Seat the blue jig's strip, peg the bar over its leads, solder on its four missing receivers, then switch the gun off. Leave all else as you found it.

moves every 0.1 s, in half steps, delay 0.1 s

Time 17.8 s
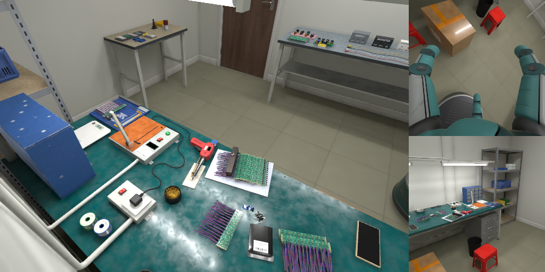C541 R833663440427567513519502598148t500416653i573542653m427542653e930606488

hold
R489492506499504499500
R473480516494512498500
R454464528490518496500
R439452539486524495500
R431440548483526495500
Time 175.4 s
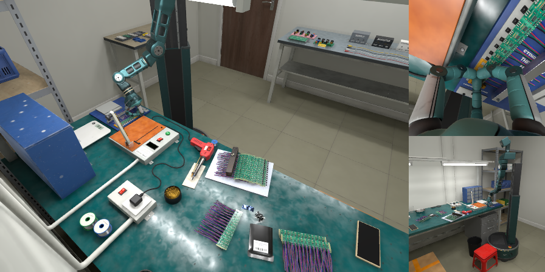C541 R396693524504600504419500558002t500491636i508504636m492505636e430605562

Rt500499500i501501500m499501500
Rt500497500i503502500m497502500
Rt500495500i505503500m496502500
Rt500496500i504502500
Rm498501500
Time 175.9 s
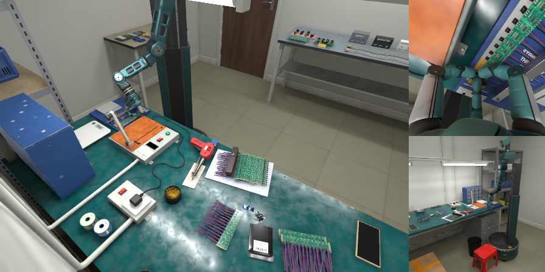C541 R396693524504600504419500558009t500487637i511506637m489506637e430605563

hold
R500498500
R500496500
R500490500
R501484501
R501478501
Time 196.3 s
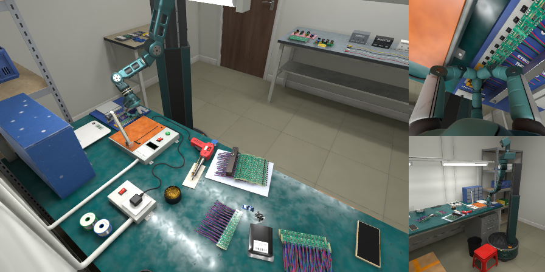C541 R395693522503600504419500558002t500491636i508505637m492505637e428604561

Ri498499499m502499499
Rt500501500i499500500m501500500
Rt500499500i501500500m499500500
Rt500498500i501501500m499501500
Rt500497500i503502500m497502500
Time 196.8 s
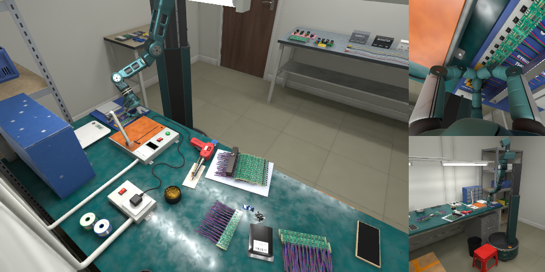C541 R395693521503600504419500558002t500491636i508505637m492505637e428604561

Rt500496500i504502500m496502500
hold
Rt500498500
hold
R500498500
R500494500
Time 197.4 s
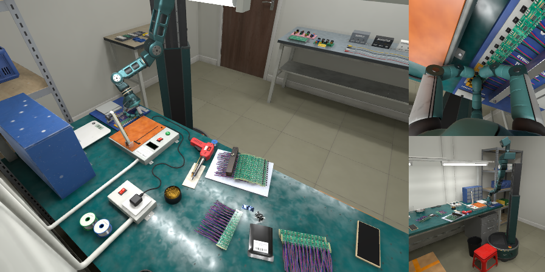C541 R395693521503600504419500558011t500486636i512507637m488507637e428604561

R500486500
R500480500
R500476500
R500476500
R501486501
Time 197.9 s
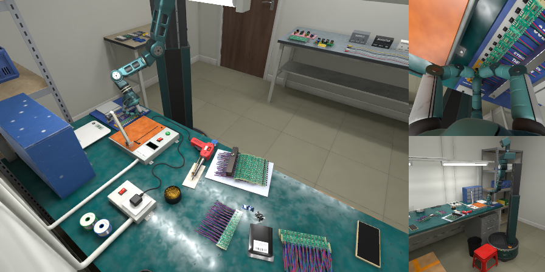C541 R395689521503600504419500558011t500486636i512507637m488507637e430605562

R501496501
hold
hold
R499508499499480499500t500502500i498499499m502499499
R499514499499458499500t500504498i495497497m505497497
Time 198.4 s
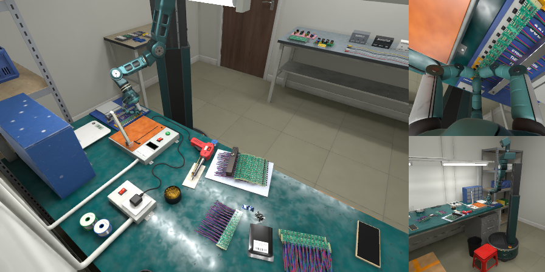C541 R395687522503600504419500558011t500486636i512507637m488507637e431605563

R500514500499450499500t500501499i498499499m502499499
R500514500500450497500t500499501i501500501m499500501
R500514500500452497500t500499501
R500512500499458499500
R500508500499476499500
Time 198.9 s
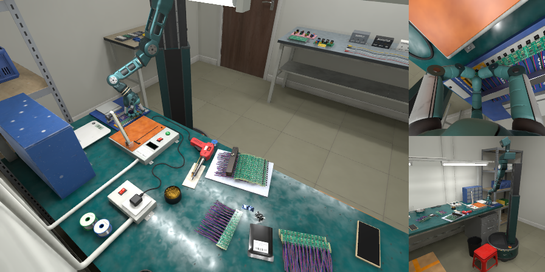C541 R395691522503600504401502515008t500487636i511506636m489506636e423601555

hold
hold
R500500500500500500500
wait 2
R499502501
R499504501
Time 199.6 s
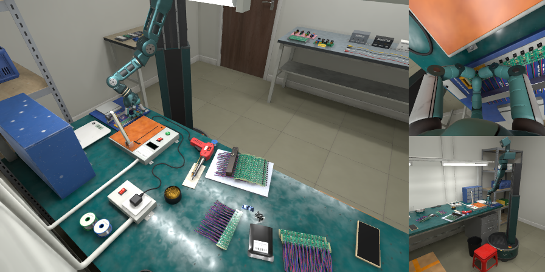C541 R395692522503600504400503508008t500487636i511506636m489506636e420599553

R499506501
hold
R499502499
hold
hold
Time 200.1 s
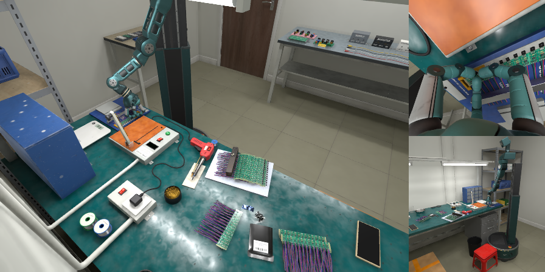C541 R394693522503600504400503508008t500487636i511506636m489506636e419599553

hold
Rt500502500i498499500m502499500
Rt500505500i496497500m504498500
Rm504497500
Rt500505500i495497500m504497500
Rt500501499i499499499m501499499
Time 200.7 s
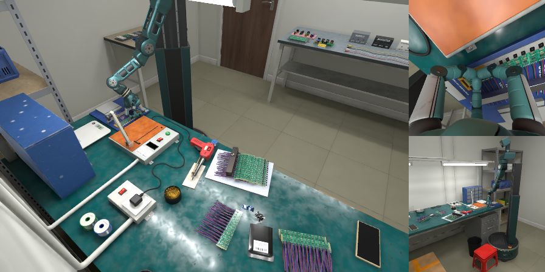C541 R394693522503600504400503508002t500491637i508505637m492505637e419599552

Ri498499498m502499497
hold
hold
Rm502499498
hold
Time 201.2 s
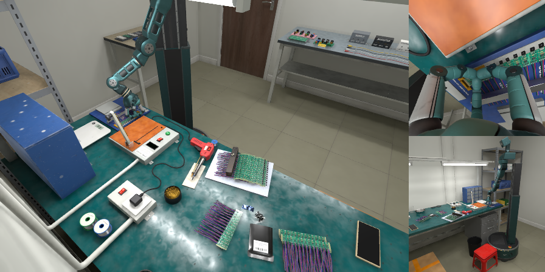C541 R394693522503600504400503508002t500491636i508505636m492505637e419599552

hold
R500498500
R500496500
R501494501
hold
R500498500
hold
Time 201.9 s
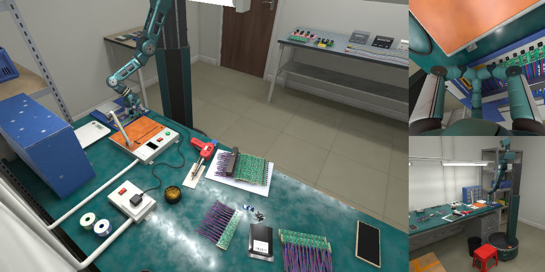C541 R394692522503600504400503508002t500491636i508505636m492505637e420599553

hold
R500498500501514501500
R501498499501530501500
R501500499501536501500
R500500500500536503500
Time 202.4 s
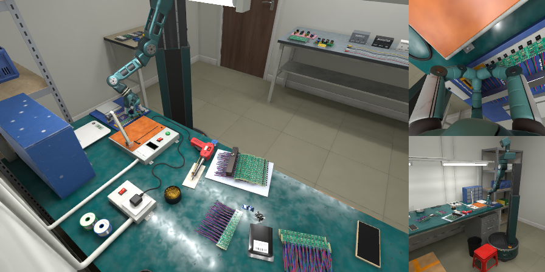C541 R394692522503600504402502519002t500491636i508505636m492505637e422600555

R500500500500536503500
R500500500501536501500i499500500
R500500500501536501500
R500500500499534501500
R503500500500520500500
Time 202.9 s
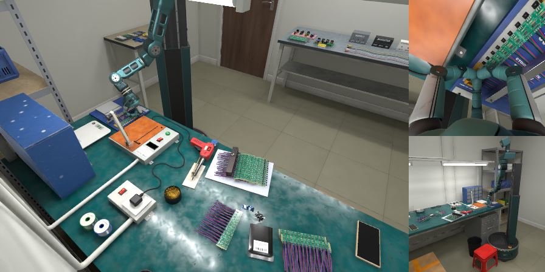C541 R394692521503600505416500554002t500491636i508505636m492505637e426603559

R500500500500506500500
hold
hold
hold
hold
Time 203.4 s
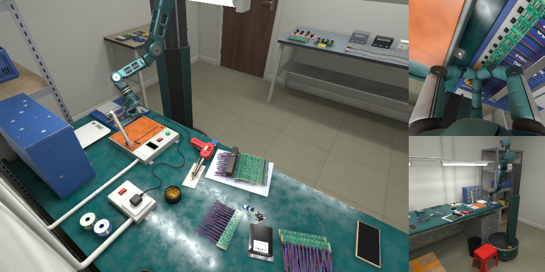C541 R394692521503600504419500559002t500491636i508505636m492505637e428604561

R501502499
R501504499
R501504499
R501504499
hold
hold
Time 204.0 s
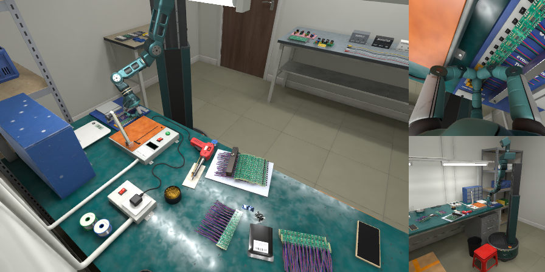C541 R395693521503600504419500559002t500491636i508505636m492505637e427604560

hold
R499500501
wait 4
Rm501499499
Rt500501500m499500500
Rt500499500i501501500
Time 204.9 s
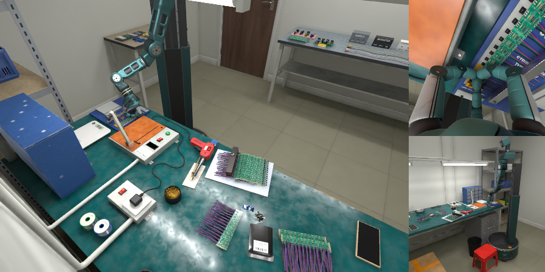C541 R394693521503600504419500559002t500491636i508505636m491505637e427604560

Rt500498500m499501500
hold
hold
hold
Rt500502500i498499500m502499500
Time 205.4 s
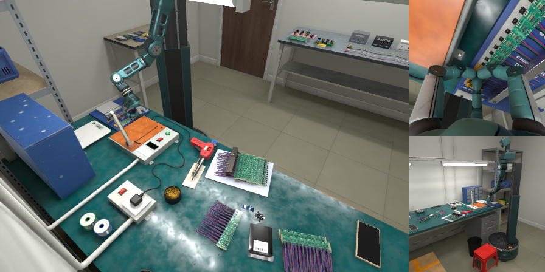C541 R394693521503600504419500559005t500489636i509505636m490506637e427604560

Rt500505500i496498500m505497500
Rt500505500
Rt500501500i499500500m501499499
Rt500501498i498499498m503498497
hold
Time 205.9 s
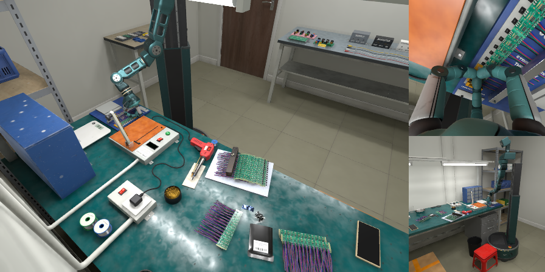C541 R395693521503600504419500559001t500491638i508504638m492505638e427604560

hold
Rm502499498
hold
hold
Rt500501499i499499499m501499499
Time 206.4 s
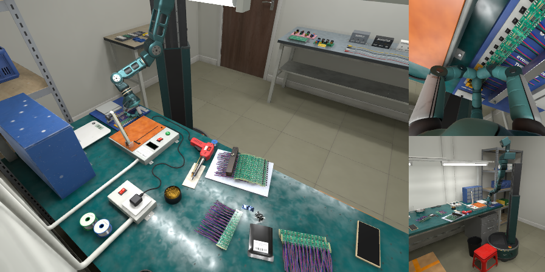C541 R395693521503600504419500559001t500491637i508504637m492505637e427604560

Rt500501500i499500500m501500500
Rt500499500i501500500m499500500
Rt500498500i502501500m498501500
Rt500496500i504502500m497502500
Rt500495500i505503500m496502500
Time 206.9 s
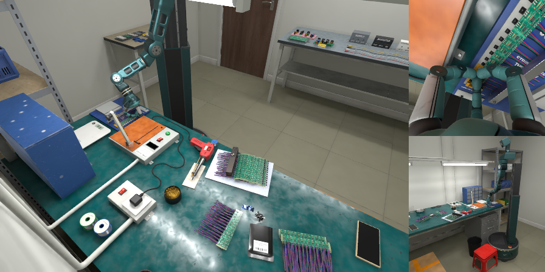C541 R394693521503600504419500559003t500490637i508505637m491505637e427604560

hold
Rm498501499
Ri500500499
hold
R500498500
R500496500
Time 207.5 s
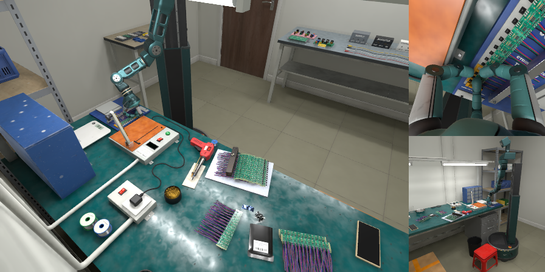C541 R394693521503600504419500559013t500485637i513507636m487507636e427604560

R500492500
R501484501
R501478501
R501476501
R500480500
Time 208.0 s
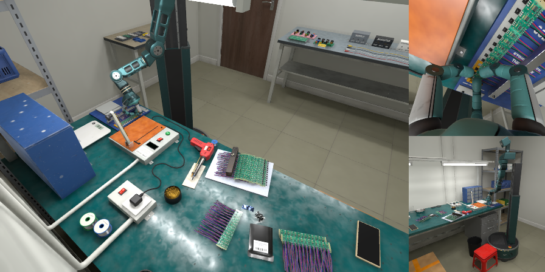C541 R395689521503600504419500559013t500485637i513507636m487507636e429605562

R500490500
hold
hold
R510500516500514503500
R522500533500530503500
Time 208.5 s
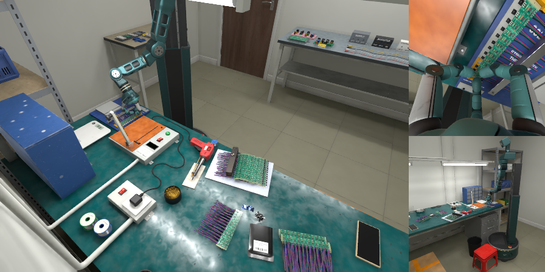C541 R394687522503600504420500560013t500485637i513507636m487507636e430605562

R530500545497546503500
R531500549498558506500
R534502552498562506500
R531502549497558503500
R527500539497546503500
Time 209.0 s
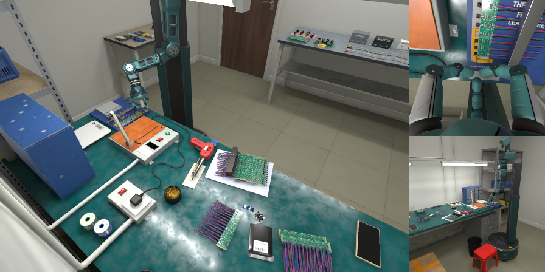C541 R402687533501600502452499588013t500485637i513507636m487507636e449609575

R520500531499530501500
R513502519500514500500
R503502505501504501500
R500500500
hold
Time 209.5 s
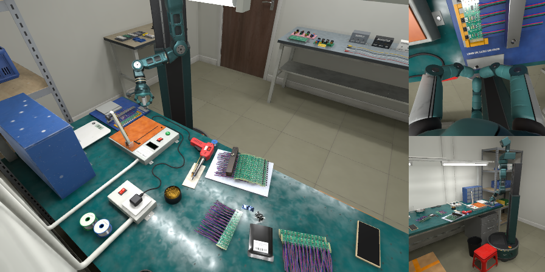C541 R406687540500600500475500597013t500485637i513507636m487507636e460609580

hold
R500514500500496500500
R500528500500492500500
R500530500500490500500
R501526499500490500500
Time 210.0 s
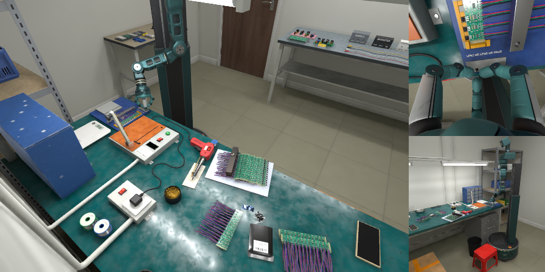C541 R406691540500600500472500596013t500485637i513507636m487507636e459609579

R501514499
R500504500
hold
hold
R500500500
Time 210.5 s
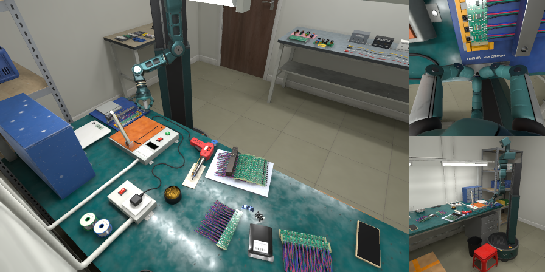C541 R406694540500600500468500595012t500485636i513507636m487507636e457609578

R500498500
R500496500t500501500
R500498500
hold
hold
Rt500499500
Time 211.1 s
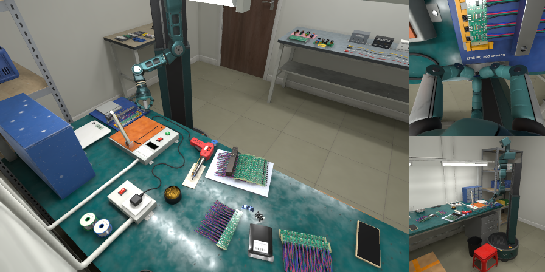C541 R406693540500600500468500595012t500486637i513507636m487507636e457609578

hold
Rt500503500i498499500m502499500
Rt500505500i496498500m504498500
Rt500505500
Rt500505500i496498500m504498500
Rt500505500i496498500m504498500
Rt500505500i496498500m504498500
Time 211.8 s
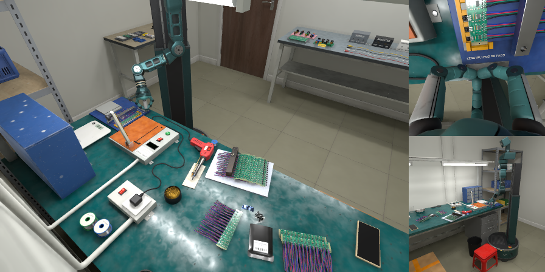C541 R406693540500600500468500595002t500492637i508505636m491505637e457609578

Rt500501498i498499498m502499498
hold
hold
hold
hold
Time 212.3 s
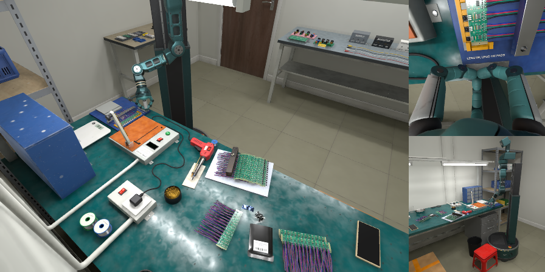C541 R406693540500600500468500595002t500492636i508505636m492505636e457609578

hold
R498486496499486501500
R495474490496470504500
R489478485495452509500
R487490481495436512500
R486496480495430512500
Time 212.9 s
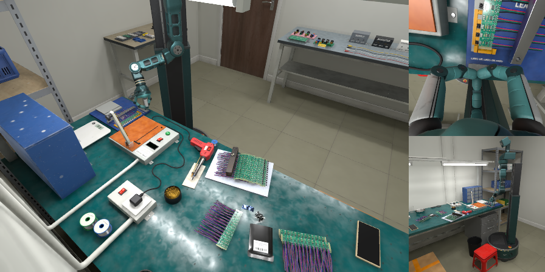C541 R405689537495600497444500583002t500492636i508505636m492505636e456609578

R487498481498428511500
R489500482501428511500
R489500482502428513500
R489500482504430511500
R490500484505430510500
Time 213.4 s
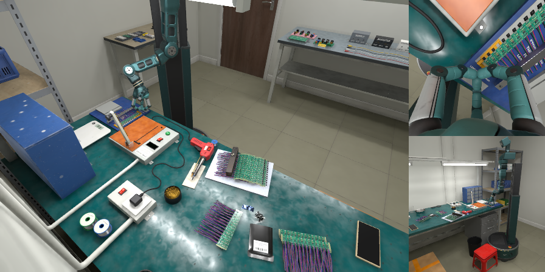C541 R401689532488599490405491529002t500492636i508505636m492505636e447609574

R489498485508428509500
R488498484509428508500
R489500482509430505500
R489500482510428504500
R489500482513428503500
